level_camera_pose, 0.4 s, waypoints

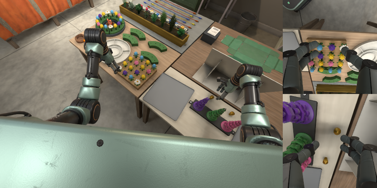R 501 691 334, 0 100 0, 48 1 88, 46, tips 0 -32 146, 12 31 146, -12 31 146. L -177 586 462, 8 99 8, -74 1 67, 50, tips 0 34 146, 12 -33 147, -12 -33 147. Base. Camera 815, 0 90 44, 100 0 0
R625673333500600500548501588046t500500500i500500500m500500500 L456646365508599508426501567050t500500500i500500500m500500500 B500500500

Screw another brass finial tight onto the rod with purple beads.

R628684337500600500483500599046m500499500
